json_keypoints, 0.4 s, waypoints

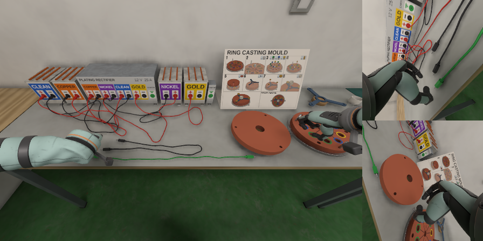R 468 -414 160, 11 -28 -96, 93 37 0, 9, tips 14 24 91, 15 55 91, 6 37 62. L 471 333 49, -3 47 -88, -100 -6 0, 15, tips 14 -20 91, 14 -59 92, 6 -37 62. Base. Head 0 34. Camera 183 -1 508, 70 0 -72, 0 -100 0
{"right": {"points": [454.8, -380.4, 275.0, 454.4, -418.8, 160.4, 481.3, -408.3, 160.4], "thumb": [14.1, 24.3, 90.8], "index": [14.6, 54.9, 91.4], "middle": [5.5, 36.7, 62.0]}, "left": {"points": [475.2, 276.4, 155.0, 453.8, 331.6, 49.1, 489.0, 333.8, 49.1], "thumb": [13.7, -20.0, 90.5], "index": [14.1, -58.8, 91.5], "middle": [5.6, -37.0, 62.3]}, "base": [0.0, 0.0, 0.000], "head": [0.000, 0.600]}

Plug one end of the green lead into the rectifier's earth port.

{"right": {"points": [454.8, -380.5, 274.9, 454.2, -419.0, 160.3, 481.5, -408.3, 160.4], "thumb": [14.0, 24.4, 90.9], "index": [14.7, 54.7, 91.3], "middle": [5.5, 36.9, 61.9]}, "left": {"points": [472.5, 278.0, 148.6, 452.9, 333.9, 42.8, 488.3, 335.0, 42.7], "thumb": [13.6, -20.3, 90.6], "index": [13.5, -58.7, 91.4], "middle": [5.5, -37.0, 62.4]}, "base": [-0.1, 0.0, 0.000]}
